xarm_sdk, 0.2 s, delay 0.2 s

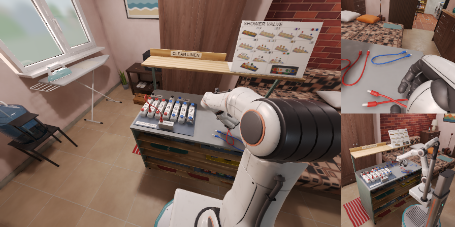R 636 -75 958, 43 -10 -90, -20 -98 1, 16, tips 25 40 155, 24 93 156, 9 62 105, -14 57 94, -30 55 84. Base. Head 14 43. Camera 22 176 1541, 71 17 -69, 23 -97 0
arm.set_servo_cartesian([636.1, -75.3, 957.8, 179.5, -26.0, -11.4])
arm.set_gripper_position(99)
arm.move_thumb(24.5, 40.3, 154.7)
arm.move_index(24.4, 93.0, 156.4)
arm.move_middle(9.2, 61.8, 105.1)
arm.move_ring(-14.2, 57.1, 93.9)
arm.move_little(-30.1, 55.3, 84.5)
base.move(0.0, 0.0, 0.0)
head.move(13.5, 43.4)

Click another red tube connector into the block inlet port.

arm.set_servo_cartesian([670.3, -125.0, 944.3, 178.4, -26.3, -11.9])
arm.set_gripper_position(236)
arm.move_thumb(19.3, 24.8, 169.7)
arm.move_index(21.2, 111.6, 174.4)
arm.move_middle(9.2, 62.8, 105.1)
arm.move_ring(-14.3, 57.1, 93.9)
arm.move_little(-30.4, 55.1, 84.5)
base.move(-0.1, -0.1, 0.0)
